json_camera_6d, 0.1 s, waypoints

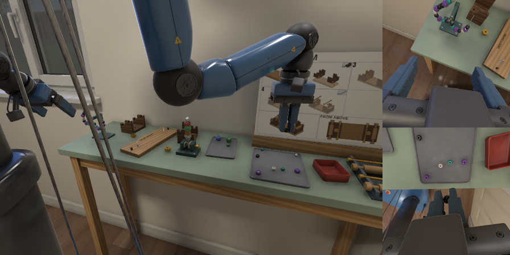R 266 -2 566, 3 93 37, 99 3 -16, 12. L -442 -52 666, 9 42 90, 99 2 -11, 94. Base. Camera 1197, -2 -93 -37
{"right": {"position": [0.266, -0.002, 0.566], "rotation": [0.160, -0.371, 0.915, 0.987, 0.031, -0.160], "gripper": 0.012}, "left": {"position": [-0.442, -0.052, 0.666], "rotation": [0.059, -0.906, 0.418, 0.994, 0.015, -0.108], "gripper": 0.094}, "base": [0.000, 0.000, 0.000]}

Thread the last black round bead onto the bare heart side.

{"right": {"position": [0.230, -0.027, 0.594], "rotation": [0.160, -0.371, 0.915, 0.987, 0.037, -0.157], "gripper": 0.000}, "left": {"position": [-0.442, -0.052, 0.666], "rotation": [0.057, -0.900, 0.432, 0.994, 0.012, -0.107], "gripper": 0.094}, "base": [0.000, 0.000, 0.001]}
